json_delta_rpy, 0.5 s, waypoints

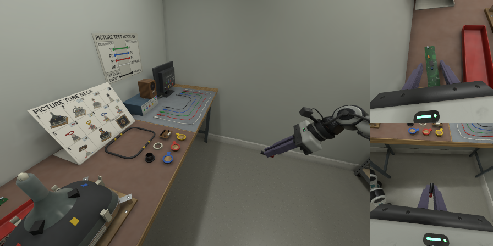R 518 -430 114, 38 45 -81, 76 -65 0, 13. L 496 638 17, 54 -24 -81, -41 -91 0, 58. Base. Camera 158 -16 530, 83 -15 -54, -17 -98 0

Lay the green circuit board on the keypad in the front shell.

{"right": {"position": {"x": 0.2, "y": 0.3, "z": 0.2}, "grip": 0.06}, "left": {"position": {"x": -1.4, "y": 0.4, "z": 1.6}, "rotation": {"roll": 0.1, "pitch": 0.3, "yaw": 0.0}, "grip": 0.27}}
